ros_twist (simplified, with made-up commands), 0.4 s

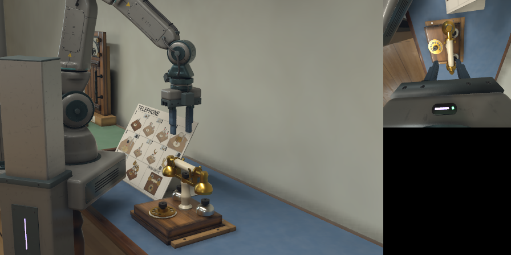R 80 -342 291, 0 -1 -100, 76 -65 0, 42. Base. Camera -1191 -728 606, 94 26 -23, 27 -96 2

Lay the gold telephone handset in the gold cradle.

twist: {linear: {x: 0.001, y: 0.006, z: 0.012}, angular: {x: 0.00, y: 0.00, z: 0.00}}
gripper: {position: 0.042}
cmd_vel: {linear: {x: 0.000, y: 0.000}, angular: {z: 0.000}}
